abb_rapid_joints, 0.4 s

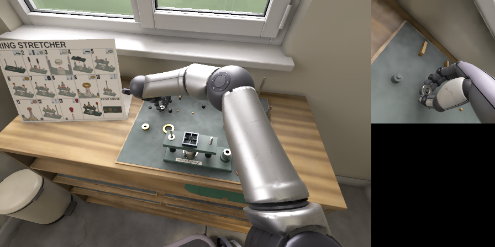R joints 109 12 46 69 85 69 -72, 630 -110 830, 0 0 -100, 64 -77 0, 17, tips 13 23 105, 20 52 106, 5 52 105, -8 34 55. Torso joints 682. Base. Head -20 51. Camera 123 -27 1349, 59 -21 -78, -34 -94 0
MoveAbsJ [109.0,12.3,45.5,69.1,85.4,68.8,-72.5], vmax, fine, tool0;
g_MoveTo 17.0;
Set_thumb [12.9,22.6,104.8];
Set_index [20.2,52.2,105.8];
Set_middle [5.5,52.3,105.5];
Set_ring [-8.4,33.6,55.5];
Set_torso [682.3];
Set_base [0.0,0.0,0.0];
Set_head [-20.1,51.3];

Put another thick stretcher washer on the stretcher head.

MoveAbsJ [111.2,13.0,46.1,70.5,86.3,70.2,-73.1], vmax, fine, tool0;
g_MoveTo 0.4;
Set_thumb [12.8,31.7,102.6];
Set_index [19.4,47.9,104.6];
Set_middle [5.5,50.2,104.3];
Set_ring [-8.4,33.6,52.5];
Set_base [-0.1,0.0,0.0];
